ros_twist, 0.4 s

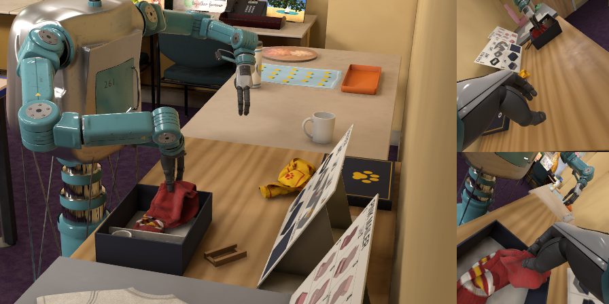R 451 -229 113, 0 0 -100, -20 98 0, 6, tips 16 29 125, 20 49 125, 5 51 126. L 411 296 152, 0 0 -100, -50 87 0, 40, tips 15 -20 124, 21 -74 125, 4 -74 125. Base. Camera 1234 -1656 865, -38 85 -38, 91 41 2

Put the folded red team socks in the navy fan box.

right_twist: {linear: {x: 0.027, y: -0.135, z: -0.047}, angular: {x: 0.19, y: -0.01, z: -0.29}}
right_gripper: {position: 0.000}
right_thumb: {thumb_x: 0.000, thumb_y: 0.000, thumb_z: 0.000}
right_index: {index_x: 0.000, index_y: 0.000, index_z: 0.000}
right_middle: {middle_x: 0.000, middle_y: 0.000, middle_z: 0.000}
left_twist: {linear: {x: 0.000, y: 0.000, z: 0.000}, angular: {x: 0.00, y: 0.00, z: 0.00}}
left_gripper: {position: 0.040}
left_thumb: {thumb_x: 0.000, thumb_y: 0.000, thumb_z: 0.000}
left_index: {index_x: 0.000, index_y: 0.000, index_z: 0.000}
left_middle: {middle_x: 0.000, middle_y: 0.000, middle_z: 0.000}
cmd_vel: {linear: {x: 0.000, y: 0.000}, angular: {z: 0.000}}
